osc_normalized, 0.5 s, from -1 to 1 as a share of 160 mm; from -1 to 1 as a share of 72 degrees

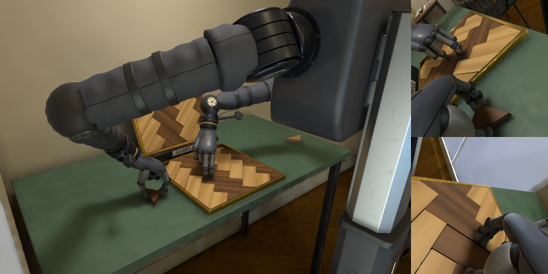R 395 32 835, 0 0 -100, -63 77 0, 44, tips 14 17 125, 24 76 125, 7 76 126, -10 43 56, -22 42 51. L 421 241 821, 0 0 -100, 24 97 0, 32, tips 15 -23 124, 24 -71 125, 6 -70 125, -10 -40 62, -21 -39 56. Base. Camera -254 657 1339, 67 -63 -39, -68 -73 1

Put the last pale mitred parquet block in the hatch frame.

[-0.013, -0.263, 0.197, 0.000, 0.000, 0.000, 0.05, 0.000, 0.010, 0.000, -0.001, -0.002, 0.000, 0.000, -0.005, -0.001, 0.003, -0.009, 0.036, -0.003, -0.008, 0.027, 0.048, -0.195, 0.240, 0.000, -0.001, 0.064, 0.64, 0.000, 0.000, 0.000, 0.000, 0.000, 0.000, -0.001, -0.006, 0.006, 0.001, 0.001, -0.011, -0.006, -0.007, -0.018, 0.000, 0.000, 0.000]
